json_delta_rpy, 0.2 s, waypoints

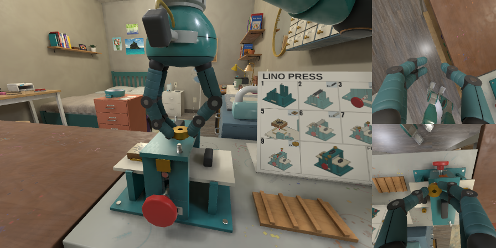R 387 -156 188, 2 0 -100, 67 74 1, 17, tips 0 -18 144, 12 15 146, -12 17 146. L 425 280 219, 38 17 -91, 41 -91 0, 27, tips 0 22 146, 12 -21 147, -12 -21 147. Base. Head -31 19. Camera 188 -47 269, 82 -48 -32, -51 -86 0

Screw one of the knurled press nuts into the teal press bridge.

{"right": {"position": {"x": 1.5, "y": 0.5, "z": -4.0}, "rotation": {"roll": 0.6, "pitch": -0.9, "yaw": 0.0}, "grip": 0.02, "thumb": {"thumb_x": 0.0, "thumb_y": 32.8, "thumb_z": -18.8}, "index": {"index_x": 0.0, "index_y": -27.7, "index_z": -14.8}, "middle": {"middle_x": 0.0, "middle_y": -29.7, "middle_z": -15.7}}, "left": {"position": {"x": -0.1, "y": 0.1, "z": -0.1}, "thumb": {"thumb_x": 0.0, "thumb_y": -0.6, "thumb_z": -0.4}, "index": {"index_x": 0.0, "index_y": -0.1, "index_z": -0.1}, "middle": {"middle_x": 0.0, "middle_y": 0.4, "middle_z": -0.4}}, "base": {"forward": -0.1, "left": 0.2, "turn_left": 0.0}, "head": {"pan": 0.1, "tilt": 0.0}}
